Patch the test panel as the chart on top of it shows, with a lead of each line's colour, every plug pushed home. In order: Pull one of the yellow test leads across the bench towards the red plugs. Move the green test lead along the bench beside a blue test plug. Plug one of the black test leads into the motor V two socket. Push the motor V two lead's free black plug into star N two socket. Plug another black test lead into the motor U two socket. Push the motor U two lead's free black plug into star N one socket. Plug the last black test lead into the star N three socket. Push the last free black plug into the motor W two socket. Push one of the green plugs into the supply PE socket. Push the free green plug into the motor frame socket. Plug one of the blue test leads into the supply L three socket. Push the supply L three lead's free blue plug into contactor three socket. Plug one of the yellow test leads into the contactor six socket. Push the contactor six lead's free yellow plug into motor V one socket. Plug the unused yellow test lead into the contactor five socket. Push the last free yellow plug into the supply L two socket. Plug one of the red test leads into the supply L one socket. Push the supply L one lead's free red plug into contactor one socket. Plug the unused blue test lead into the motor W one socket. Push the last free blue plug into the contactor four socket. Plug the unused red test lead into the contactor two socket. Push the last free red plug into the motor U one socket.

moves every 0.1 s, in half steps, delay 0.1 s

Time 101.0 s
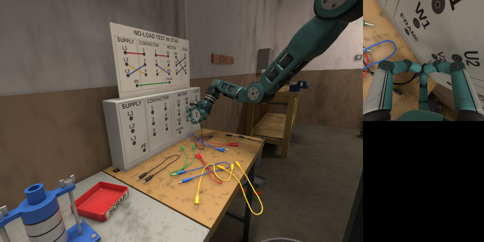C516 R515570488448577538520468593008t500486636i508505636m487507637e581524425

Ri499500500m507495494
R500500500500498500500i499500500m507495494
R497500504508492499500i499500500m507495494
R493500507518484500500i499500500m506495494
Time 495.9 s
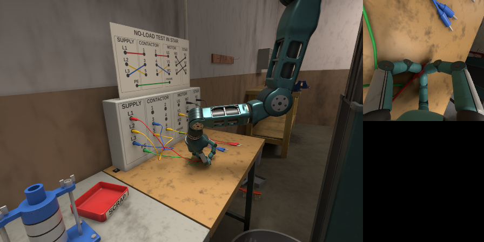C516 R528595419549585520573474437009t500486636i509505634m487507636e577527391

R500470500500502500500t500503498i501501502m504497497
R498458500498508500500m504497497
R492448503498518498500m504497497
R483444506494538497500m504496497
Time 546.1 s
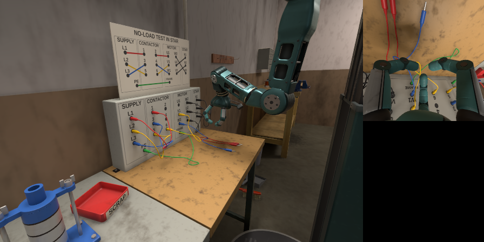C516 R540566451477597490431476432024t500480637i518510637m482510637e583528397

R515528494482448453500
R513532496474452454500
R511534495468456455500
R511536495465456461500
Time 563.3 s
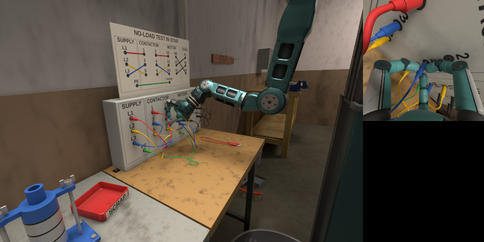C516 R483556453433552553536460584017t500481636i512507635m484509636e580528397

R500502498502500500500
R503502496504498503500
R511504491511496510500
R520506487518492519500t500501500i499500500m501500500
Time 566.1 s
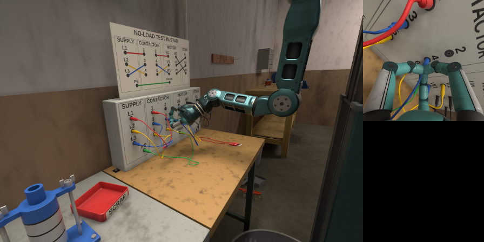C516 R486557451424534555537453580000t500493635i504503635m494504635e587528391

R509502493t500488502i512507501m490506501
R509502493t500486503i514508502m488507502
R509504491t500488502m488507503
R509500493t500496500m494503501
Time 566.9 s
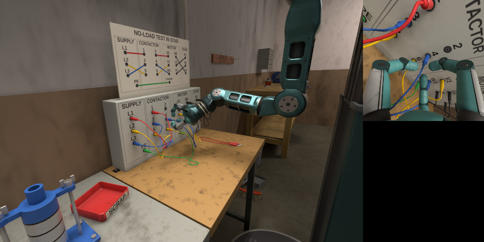C516 R490555448424535555537453580026t500479636i518510636m481511636e591528388

R532458476481500475500
R533460478481500473500
R531460478481500473500
R531462480481500475500
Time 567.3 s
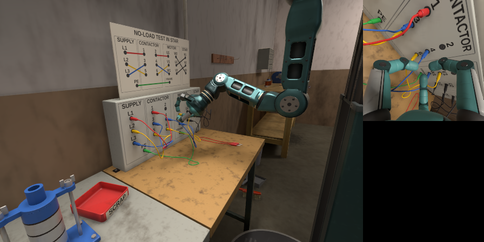C516 R498547443432555549528458586025t500479637i518510636m482511636e589528390

R520476487488500484500
hold
hold
hold
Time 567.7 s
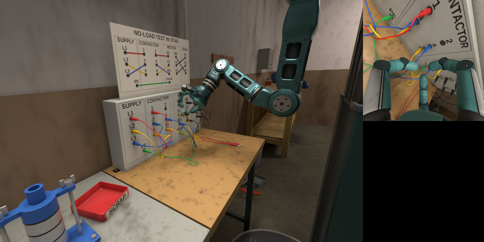C516 R501543440438564545525462589025t500479637i518510636m482511636e587528392

hold
R521500493499508496500t500494500i505503500m495503500
R544502488497520494500t500488500i510506500m490506500
R562512488493538489500t500486505i514508507m486508507
R567522495492552485500t500484513i514508514m486508514
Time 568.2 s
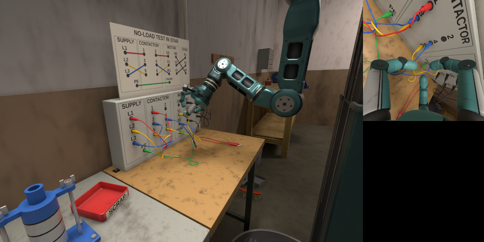C516 R507544439444567549532462587040t500471637i524514637m476514636e592528388

R568528503488560482500t500486514i513507514m488507514
R567532511486562482500i508505509m492505509
R566536517484564484500
R566538519482562485500
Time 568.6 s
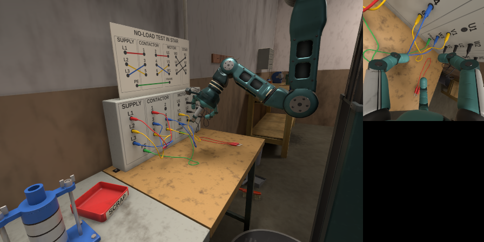C516 R520549440472575560557463573072t500456651i539522651m462522651e596528385

R564538519481562489500
R564538521481562491500t500499500
R563538523479564493500
R561540525478562495500
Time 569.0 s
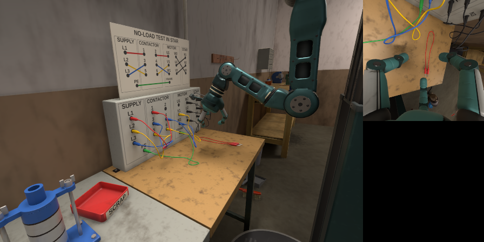C516 R535557444505584554582466547075t500455652i540523652m460523652e596528385

R561540527478562497500
R561542527478562499500
R561542527477562503500
R559542526479562505500
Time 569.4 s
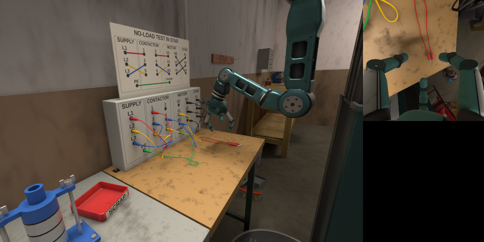C516 R548566448526591532594468512075t500454652i540523652m460523652e593528386

R559542528481562507500
R557544528481562509500
R553546527482562512500
R547546525484560512500
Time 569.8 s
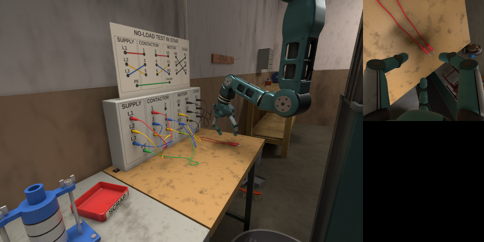C516 R560575453530595505593472474075t500454652i540523652m460523652e590528388

R533540521488548511500
R520532515493534507500
R509520507497518504500
hold
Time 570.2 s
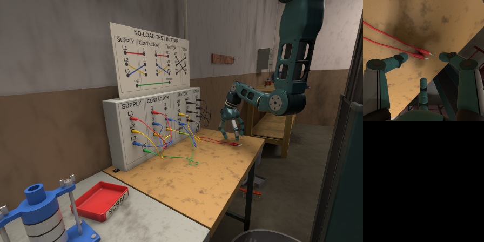C516 R568584457520597485579475444075t500454652i540523652m460523652e588528392

hold
hold
hold
R509510495
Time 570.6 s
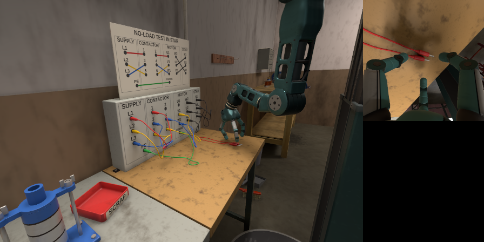C516 R568584457520597486579476443075t500454652i540523652m460523652e588528392

R517522492
R515528492
R506524497
R502518500
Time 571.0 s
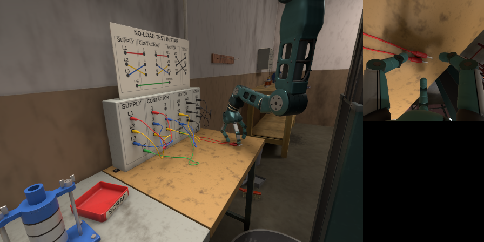C516 R570588456520597486579476443075t500454652i540523652m460523652e589528390

R500514500
R499508494
R500504486
R502504474t500498501
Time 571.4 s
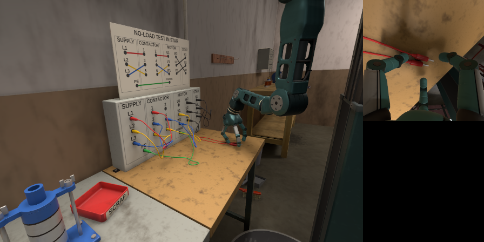C516 R570591456520597486579476443075t500455652i540523652m460523652e589528390

R501502464
R502504456
R502504454
R504504454
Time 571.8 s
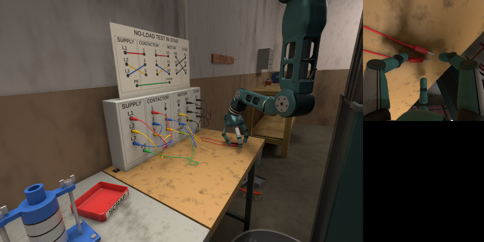C516 R570590449519597487579477443076t500453653i540523652m460523652e591528382

R504504458
R503504466
R501502478
R501492490
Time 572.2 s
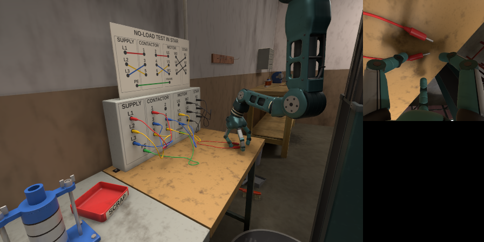C516 R571590443519597487579477443076t500453653i540523652m460523652e593527377

R500480500
R499462504
R500454502t500501500
R500468500
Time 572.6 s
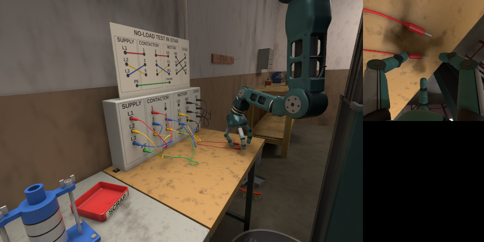C516 R571586442520597486579476443076t500453653i540523652m460523652e593527377

hold
hold
hold
hold
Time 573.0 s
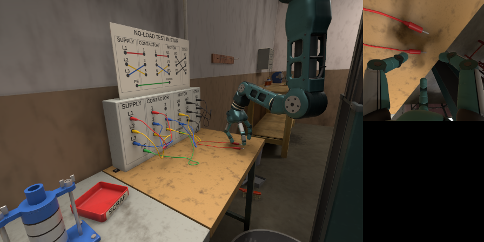C516 R571582442520597486579476443076t500454653i540523652m460523652e593527377

hold
hold
R489498505500490500500t500502499i499500500m501500500
R481498509502476500500t500507493i494497494m506497494
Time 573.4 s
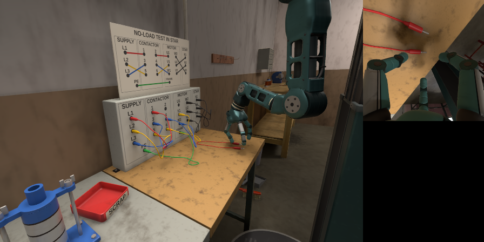C516 R571582442520597486579476443076t500454653i540523652m460523652e593527377

R481498509504456499500t500511489i490494487m510494487
R487500504505440497500t500512485i489494485m511494485
R492500501505432497500t500511490i491495490m510495490
R492500501504430499500t500507495i491495496m509495496
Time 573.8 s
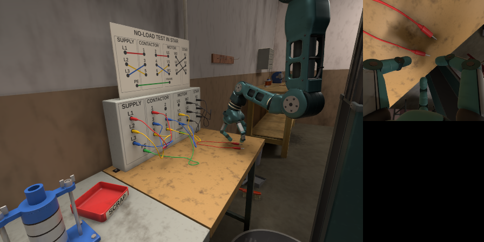C516 R567582444525597496593475472049t500467639i528516639m472516639e593527379

R492500501506430501500t500504499i491495499m509495499
R494500501506430501500t500503499i495497499m505497499
R496500501506430501500t500504499i495497499m504497499
R496500501506428501500t500505500
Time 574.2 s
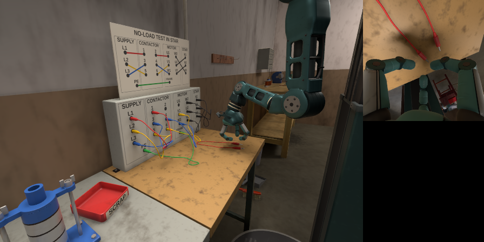C516 R566582444523597512595475520032t500473636i520512637m480512636e593527379

R494500501506428503500t500503499i498499499m502499499
R496500501506430503500t500508496i491495494m509495494
R496500501510432503500t500503500i500500501m501500500
R495500503515432506500t500505498i492496496m507496496
